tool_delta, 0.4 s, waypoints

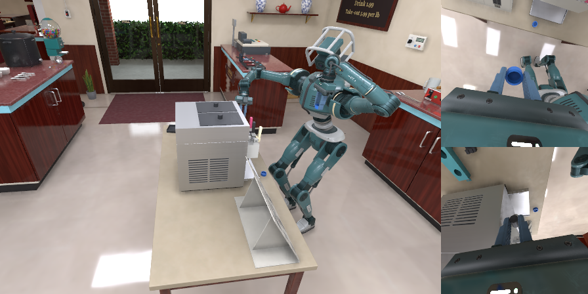R 170 681 1538, -5 85 -53, 98 14 14, 17. L 492 448 1153, -6 100 0, -15 -1 99, 34. Base. Camera 944, 2 52 86, 100 -3 0

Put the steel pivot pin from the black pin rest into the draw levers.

R490500505500500500484 L500500500500500500467 B500500500
